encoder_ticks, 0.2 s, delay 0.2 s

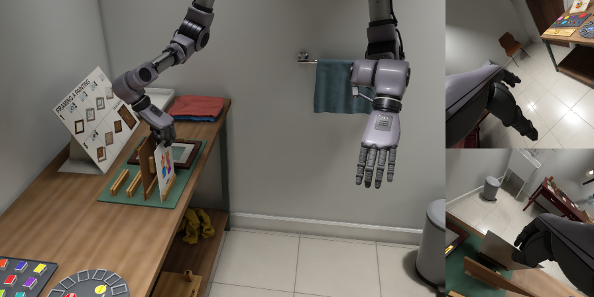R joints 8 18 78 49 -96 -105, 384 -324 205, 1 -7 -100, -22 97 -7, 12, tips 15 34 125, 22 60 126, 5 60 126, -11 40 67, -27 38 59. L joints 10 14 97 13 -71 2, 540 353 354, 0 0 -100, -100 0 0, 96, tips 15 12 123, 26 -105 124, 5 -106 125, -16 -106 122, -40 -102 103. Torso joints 781. Base. Camera 1557 470 996, -77 -38 -51, -42 91 -4
2144,2249,2937,2608,951,854,12,15,34,125,22,60,126,5,60,126,-11,40,67,-27,38,59,2167,2210,3157,2202,1243,2070,96,15,12,123,26,-105,124,5,-106,125,-16,-106,122,-40,-102,103,781,0,0,2048

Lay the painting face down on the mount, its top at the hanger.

2148,2246,2920,2602,960,843,0,15,41,124,20,53,125,5,52,125,-11,41,66,-27,38,59,2167,2211,3157,2202,1243,2070,96,15,12,123,26,-105,124,5,-106,125,-16,-106,122,-40,-102,103,781,0,0,2048
